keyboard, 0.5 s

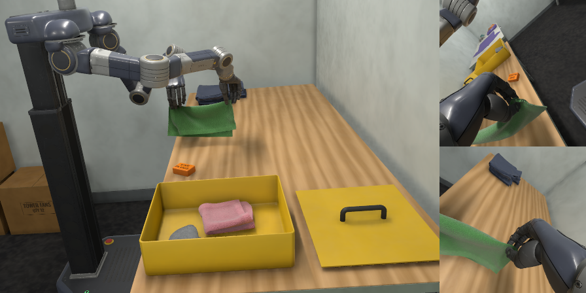R -4 458 1609, 1 100 3, 22 -3 97, 1, tips 19 44 122, 21 60 125, 4 59 124, -13 56 122, -28 58 110. L -227 458 1615, 0 99 -14, 2 14 99, 1, tips 18 -41 123, 21 -58 126, 4 -56 125, -12 -51 122, -27 -52 109. Base. Camera 639, -3 38 93, 100 8 0

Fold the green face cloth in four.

R> d1 f1 s1 x1 L> d1 s1 x1 B -2 2 0.0
